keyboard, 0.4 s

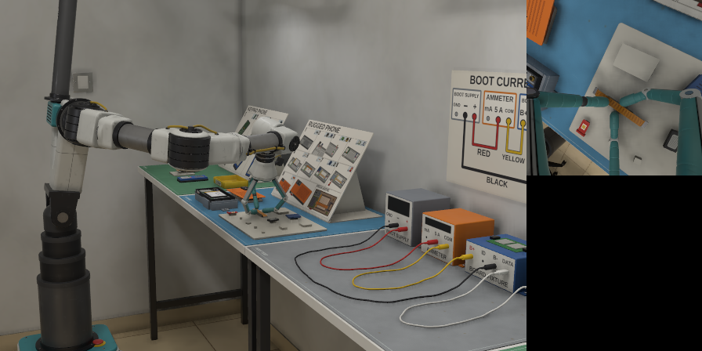R -18 521 2009, -11 96 27, 35 29 -89, 20, tips 0 -16 168, 14 8 168, -14 8 168. Base. Camera 518, 0 19 98, 100 0 0

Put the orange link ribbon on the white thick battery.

> x10 thumb 0 5 0 index -3 -3 0 middle 4 -3 0
